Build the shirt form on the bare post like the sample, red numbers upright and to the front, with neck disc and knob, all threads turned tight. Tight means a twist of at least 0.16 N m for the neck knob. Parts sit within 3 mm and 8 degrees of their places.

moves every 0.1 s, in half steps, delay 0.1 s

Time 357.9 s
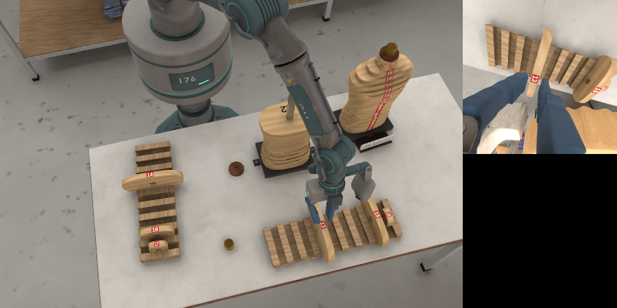C562 R553786350505597474598500521023e505663426

hold
R499496502
hold
hold
hold
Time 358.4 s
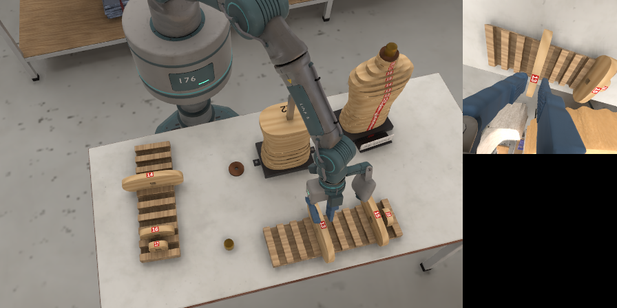C562 R553786350505597475598500521023e505663426

R499496504
hold
hold
hold
R498500499
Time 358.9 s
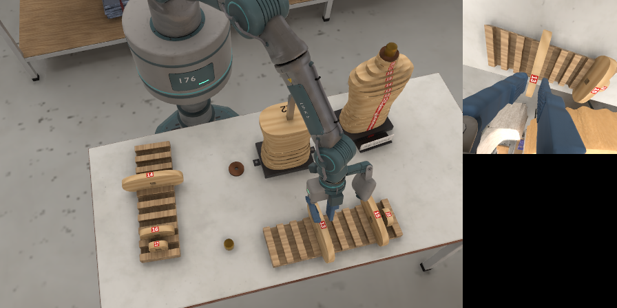C562 R553786351505597475598500521023e505663426

R498504499
R498512499
R497518501
R498524499
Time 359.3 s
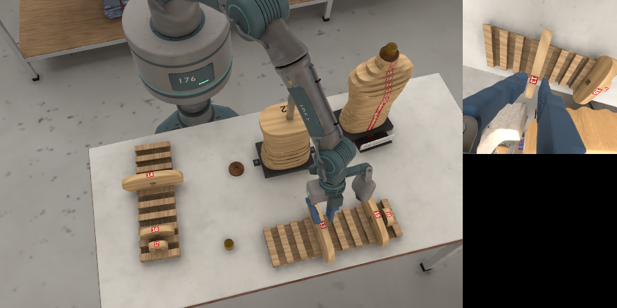C562 R553789350505597475598500521023e505665425

R499528497
R498534495
R497536497
R499526497
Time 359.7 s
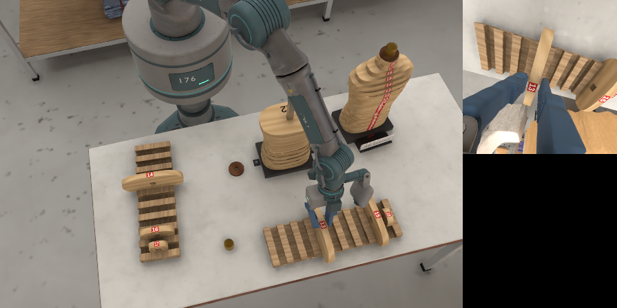C562 R553796349505597475598500521023e506671423

R498516499
R497506501
hold
hold
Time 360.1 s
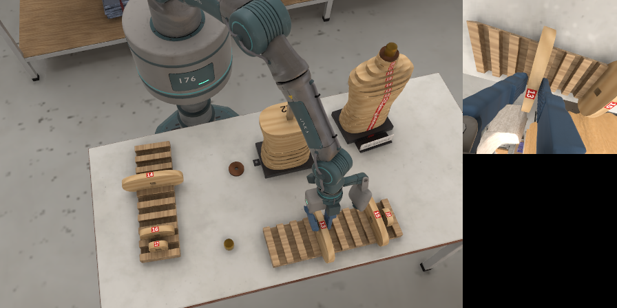C562 R553799349505597475598500521023e507673423

R499496502500498500477
R497496501
hold
hold
hold
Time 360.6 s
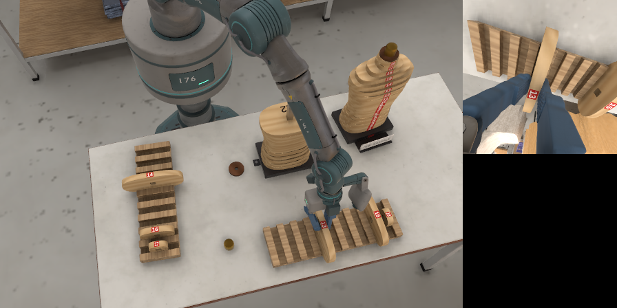C562 R553799349505597475598501522017e506673423

R497496501
R496496500
hold
R496496500
hold
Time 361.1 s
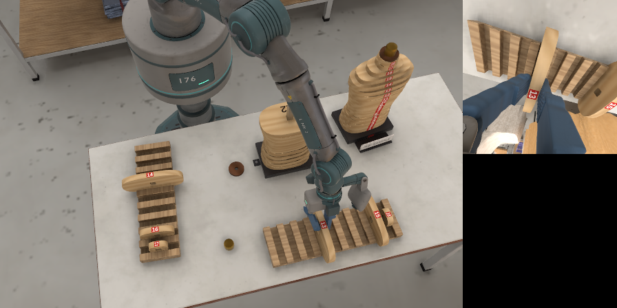C562 R553799349505597475598500522017e506673423

R496494500
R497480501
R497460501
R499426502
R499396504499502497500
